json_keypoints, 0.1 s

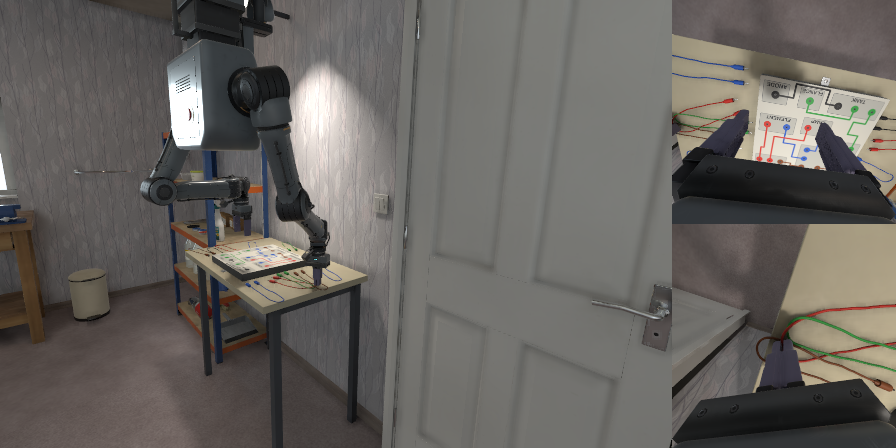R 399 -2 828, 0 0 -100, -50 87 0, 2. L 221 324 1012, 0 0 -100, 0 100 0, 94. Base. Camera -415 -1071 1355, 63 75 -20, 76 -65 2
{"right": {"points": [398.9, -1.7, 948.1, 404.3, -11.7, 828.1, 393.1, 7.8, 828.1]}, "left": {"points": [220.7, 324.3, 1131.7, 220.7, 381.3, 1011.6, 220.7, 267.3, 1011.7]}, "base": [0.0, 0.0, 0.000]}

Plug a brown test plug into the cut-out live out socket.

{"right": {"points": [401.6, -6.6, 948.1, 406.4, -15.5, 828.1, 396.4, 1.9, 828.1]}, "left": {"points": [220.6, 324.3, 1131.6, 220.6, 381.3, 1011.6, 220.6, 267.3, 1011.6]}}
